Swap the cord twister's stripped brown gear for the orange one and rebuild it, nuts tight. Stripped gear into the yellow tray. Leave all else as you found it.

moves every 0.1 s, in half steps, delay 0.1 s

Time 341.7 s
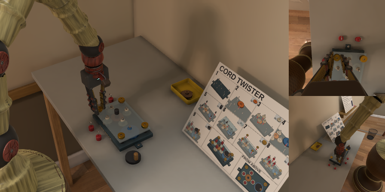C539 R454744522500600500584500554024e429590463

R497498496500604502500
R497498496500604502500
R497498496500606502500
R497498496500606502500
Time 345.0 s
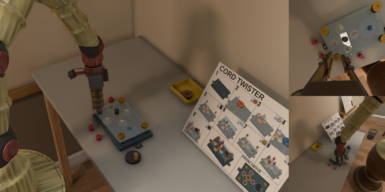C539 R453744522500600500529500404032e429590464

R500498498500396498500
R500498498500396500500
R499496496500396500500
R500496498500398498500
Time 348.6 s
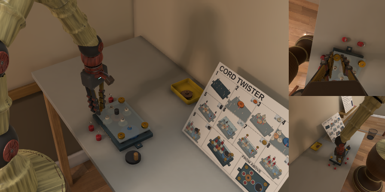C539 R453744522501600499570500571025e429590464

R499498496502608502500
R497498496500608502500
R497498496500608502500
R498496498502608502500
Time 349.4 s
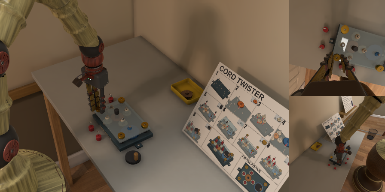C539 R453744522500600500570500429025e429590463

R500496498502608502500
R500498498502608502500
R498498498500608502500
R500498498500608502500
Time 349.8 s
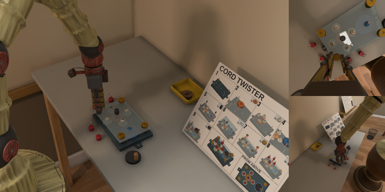C539 R453744522500600500498500400025e429590463

R500498498502608502500
R500496498502608500500
R500496498502606500500
R499496496500594500500
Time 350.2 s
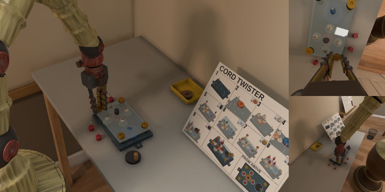C539 R453745522500600500428500431025e429591464

R499496496500574500500
R499496496500544500500
hold
hold
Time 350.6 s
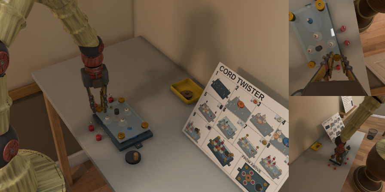C539 R453745522500600500405500469024e429591464

hold
R500496498500500500512
hold
hold
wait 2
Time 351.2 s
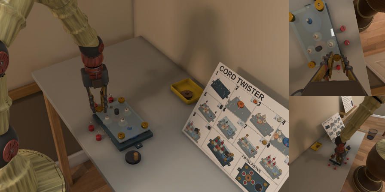C539 R453745522500600500405500469028e429591463

hold
hold
hold
R499486496
R499476494500496500496
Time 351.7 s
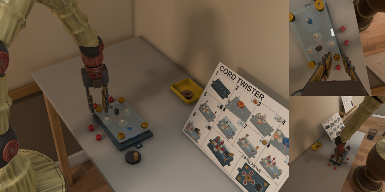C539 R453744522500600500405500469036e429591464

R498472488500482500500
R499476480500470500500
R501480478500464500500
R501488478500462500500
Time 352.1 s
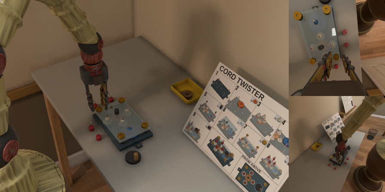C539 R453740519500600500411500455032e428587460

R501492480500462500500
R501494478500462500500
R501494476500462500500
R499494476500462498500
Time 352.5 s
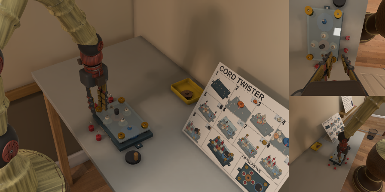C539 R454739515500600500427500431032e428585457

R499492476500462498500
R499492478500462500500
R501494480500462500500
R501494478498462500500
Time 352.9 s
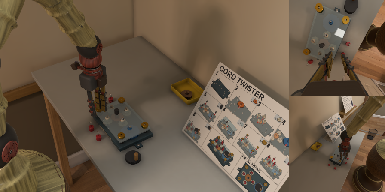C539 R454738511500600501450501414032e427584454

R501494478498462500500
R501494478500462498500
R501494476500462498500
R499492476500462500500
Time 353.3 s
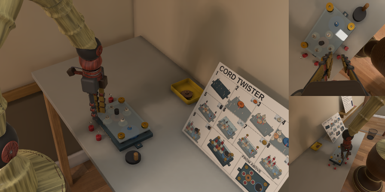C539 R454737506500600500476500403032e427583451

R499494478500462500500
R501496478500462500500
R501494478500462500500
R501492478500462500500
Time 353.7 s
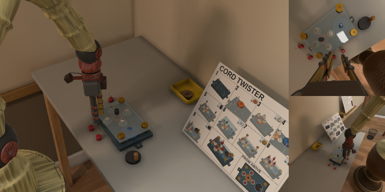C539 R454737502500600501505501400032e427581448

R499494476498462498500
R499496476498462498500
R499496478500462500500
R501496478500462500500
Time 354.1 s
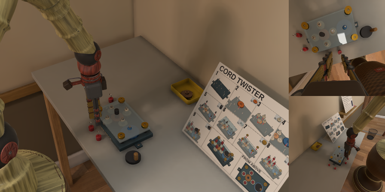C539 R454736498500600500533500406032e426580445

R501504480500468500500
R500510484500474500500
R501518490500486500500
R499522496
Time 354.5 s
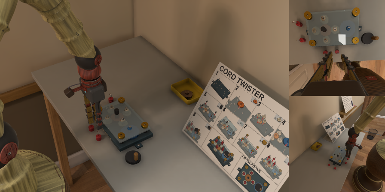C539 R454738494500600500553500415032e427580444

R500520498
R500514498
R499506496
Re509498523
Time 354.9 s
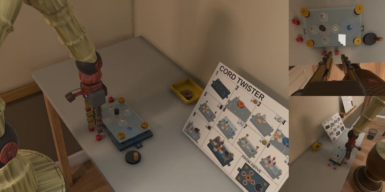C539 R454742494500600500554500416032e428582447

R499498496
hold
R498498498500498500500
hold
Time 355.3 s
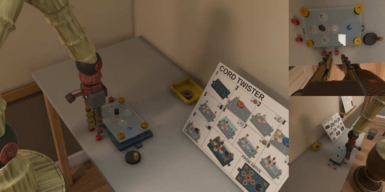C539 R454743494500600500554500416032e429582448

hold
R500504498
R500512498
R499524496
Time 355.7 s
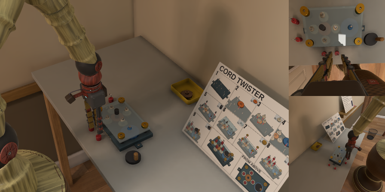C539 R454744494500600500554500416032e429582449

R500532498
R500536498
R500534498
R499526496
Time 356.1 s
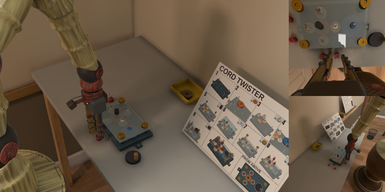C539 R454751494500600500554500416032e432587453

R500516498
R500506498
hold
hold
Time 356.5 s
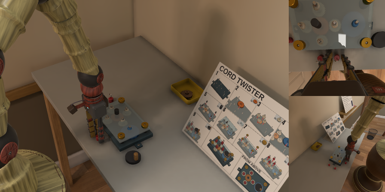C539 R454755494500600500554500416032e433590456

R500496498500500500468
hold
hold
hold
hold
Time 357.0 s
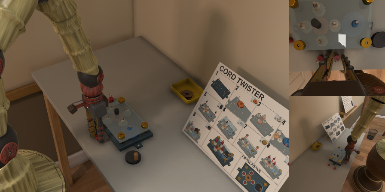C539 R454755494500600500554500416028e433590456

hold
hold
hold
hold
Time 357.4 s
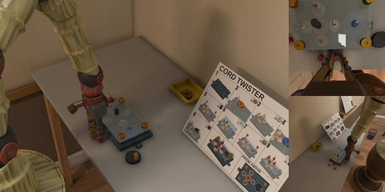C539 R454755494500600500554500416019e433590456

hold
R500488498
R499478496
R499462496
R502452500
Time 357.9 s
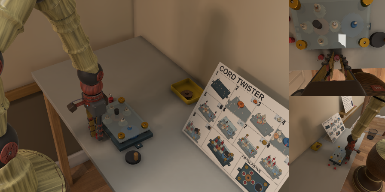C539 R454752494500600500554500416019e433588455

R513448506
R527452516
R549454531
R564456539
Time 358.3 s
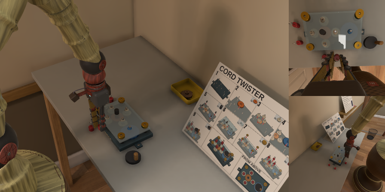C539 R458742497500600500554500416019e431583450

R569458543
R562462540
R549472530
R535484521
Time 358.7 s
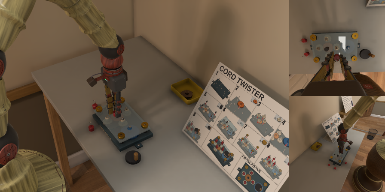C539 R473734506499600500554500416019e435583451

R520502511
R509514505
R502516500
R499514496
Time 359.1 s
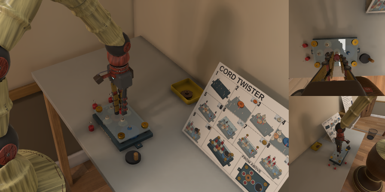C539 R477736509500600500554500416019e438585453

R499512496
R499510496
R500506498
R500502498
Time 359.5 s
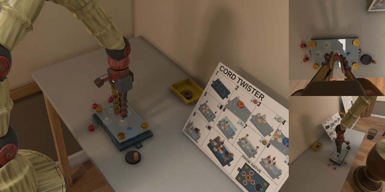C539 R477739509500600500554500416019e439587455

R500500498
hold
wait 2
R497500496
R497504496
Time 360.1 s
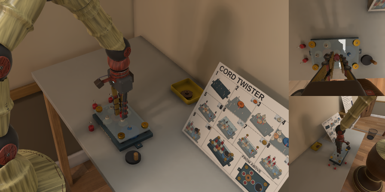C539 R477739509500600500554500416019e440587455

R499506496
R500504498
R500506498
R500506498
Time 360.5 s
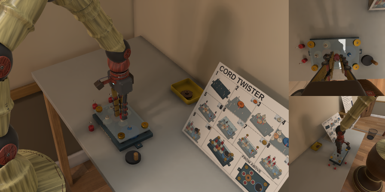C539 R477741509500600500554500416019e440588456

R500504498
hold
hold
hold
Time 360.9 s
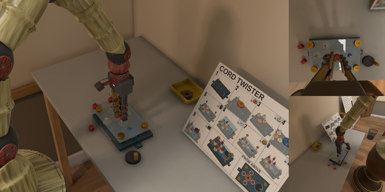C539 R477742509500600500554500416019e441589457

R497500496
R499506496
R500510498
R500512498
R500518498
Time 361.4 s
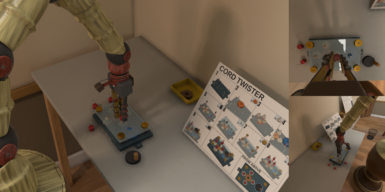C539 R477743509500600500554500416019e441589457

R500522498
hold
hold
R497506496
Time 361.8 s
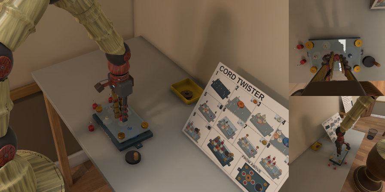C539 R477744509500600500554500416019e441590458

R497494496500500500513
R497490496
hold
hold
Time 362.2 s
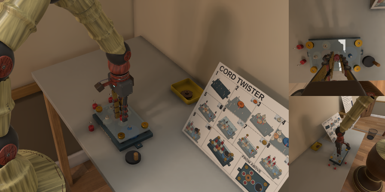C539 R477743509500600499554500416019e441589457

hold
hold
hold
hold
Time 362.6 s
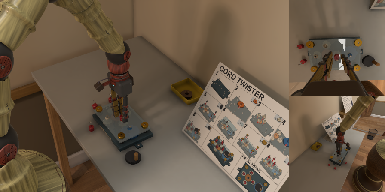C539 R476743509500600500554500416032e441589457

hold
hold
R500486498
R500474498
R500458498
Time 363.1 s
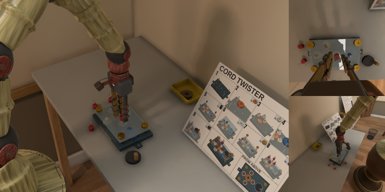C539 R477741509500600500554500416032e440589456

R497446496
R491446495
R481460495
R461480495
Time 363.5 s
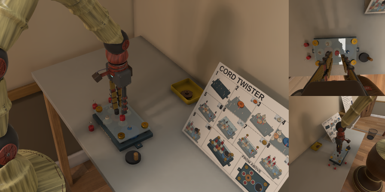C539 R475732508500600500554500416032e437583451

R441494496
R418508493500500500500
R406516491
R410518491
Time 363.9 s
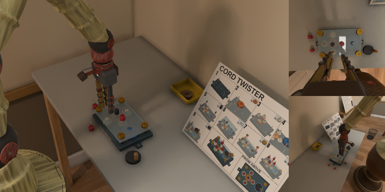C539 R461732508501600500554499416032e430581449

R424518493
R449522493
R471524494
R488522498
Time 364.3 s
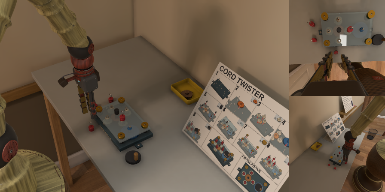C539 R447737507501600500554499416032e424581451

R496522499
R500520498
R499514496
R500506498
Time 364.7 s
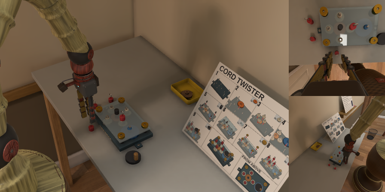C539 R446742507500600500554499416032e425583454

hold
hold
hold
R500504498
R500512498
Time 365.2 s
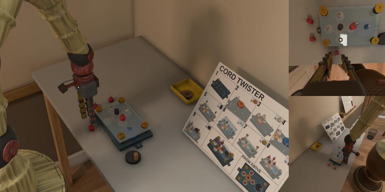C539 R446743507500600500554500416032e425584455

R497524496
R497532496
R499538496
R500536498
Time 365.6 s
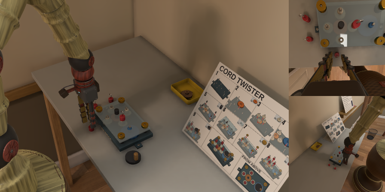C539 R446749507500600500554500416032e426587458

R500526498
R500514498
R499506496
hold
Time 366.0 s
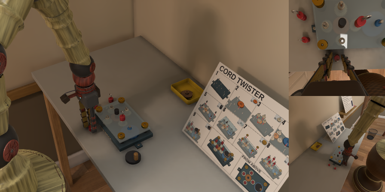C539 R446755507500600500554500416032e428591462

hold
R500496498500500500468
hold
hold
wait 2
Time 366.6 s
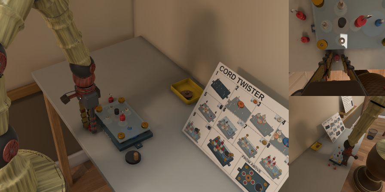C539 R447755507500600500554500416031e428592463

hold
hold
hold
hold
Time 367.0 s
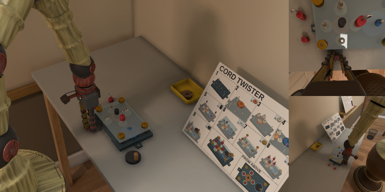C539 R447755507500600500554500416019e428592463

hold
R497488496
R497476496
R500458498
R502446498
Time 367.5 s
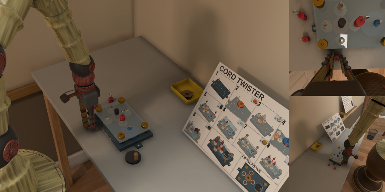C539 R446753507500600500554500416019e428590461

R506444501
R516450502
R538456509
R555458518
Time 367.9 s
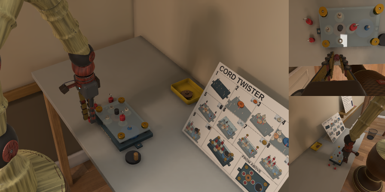C539 R448742507500600500554500416019e426584455

R559462518
R551470515
R531486508
R516500502
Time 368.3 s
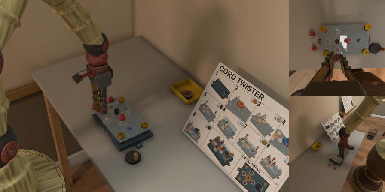C539 R460735511499600500554500416019e430583453

R506508501502500498500
R502512500
R497514496
R497512496
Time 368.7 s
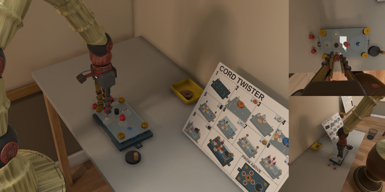C539 R462737512500600500554500416019e431584455

R500506498
R500502498
R499500496
hold
